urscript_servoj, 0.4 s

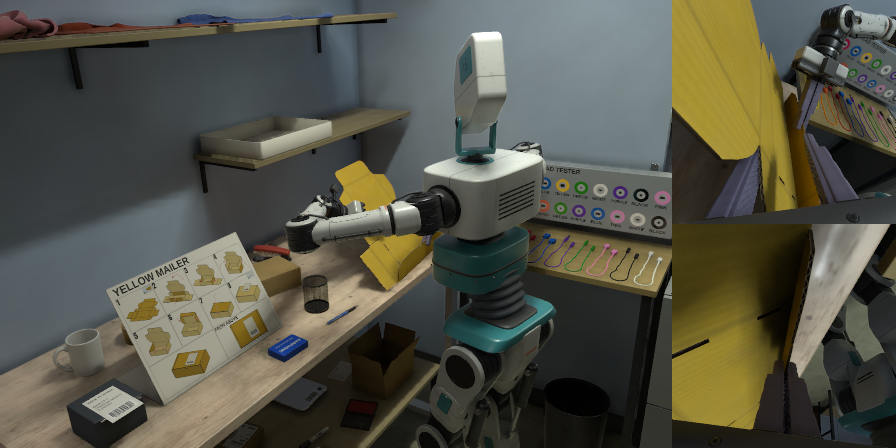R joints 81 64 -95 109 -62 63 -73, 376 -159 60, -17 59 -79, -95 -30 -2, 3. L joints 79 52 -88 103 -43 47 -28, 436 22 156, -7 -88 -47, -78 -24 57, 48. Torso joints 384. Base. Camera -863 1316 850, 71 -61 -35, -66 -75 -5
servoj([1.4184, 1.1131, -1.6567, 1.9104, -1.0802, 1.0997, -1.2806]) # right
rq_move(250) # right
servoj([1.3722, 0.8997, -1.5360, 1.7992, -0.7480, 0.8149, -0.4906]) # left
rq_move(159) # left
set_torso([0.384])
set_base([0.000, 0.000, 0.0000])

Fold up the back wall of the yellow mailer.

servoj([1.4162, 1.1127, -1.6571, 1.9080, -1.0781, 1.0966, -1.2798]) # right
rq_move(255) # right
servoj([1.3726, 0.9003, -1.5366, 1.8015, -0.7495, 0.8124, -0.4886]) # left
rq_move(255) # left
